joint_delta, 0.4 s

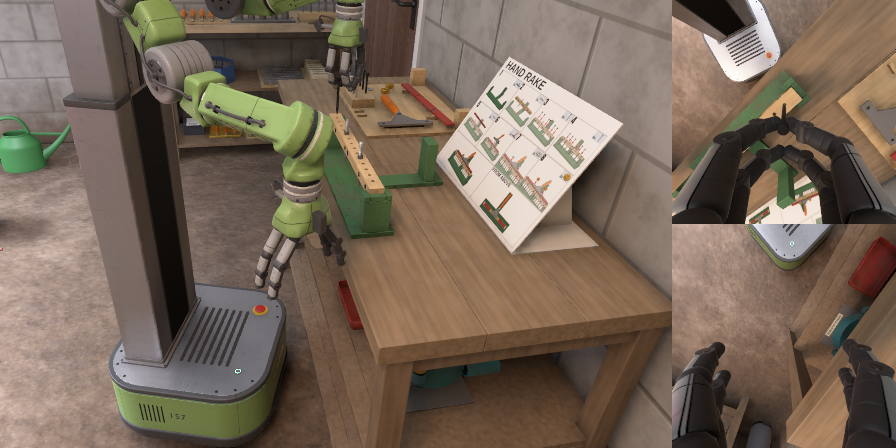R joints 35 -24 53 64 143 114 60, 368 -396 834, 0 0 -100, 67 74 0, 126, tips 18 -74 147, 18 74 147, -18 74 147, -18 -74 147. L joints -12 -47 85 75 60 -147 -44, 377 133 995, -1 0 -100, 44 90 0, 2, tips 18 8 146, 18 -10 147, -18 -5 146, -18 7 146. Torso joints 805. Base. Camera 495 -1123 1399, -8 84 -54, 99 12 4

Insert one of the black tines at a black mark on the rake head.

L506507476513489517481498t500494498i500509496m500507497r500494497 B500500500
